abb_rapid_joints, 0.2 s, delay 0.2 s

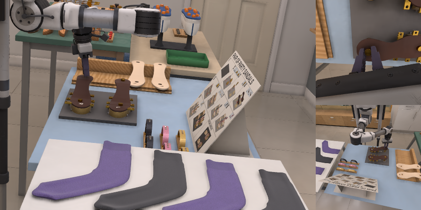R joints 8 93 -99 144 -103 87 122, 404 267 105, 15 4 -99, 25 -97 0, 15. Torso joints 601. Base. Camera 543 -1630 687, 7 94 -34, 99 -4 12
MoveAbsJ [8.2,93.0,-98.5,143.9,-103.0,87.2,122.0], vmax, fine, tool0;
g_MoveTo 14.6;
Set_torso [600.9];
Set_base [0.0,0.0,0.0];

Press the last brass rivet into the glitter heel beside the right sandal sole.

MoveAbsJ [8.0,92.4,-100.3,143.7,-104.8,86.7,122.2], vmax, fine, tool0;
g_MoveTo 6.7;
Set_base [-0.1,0.2,0.0];
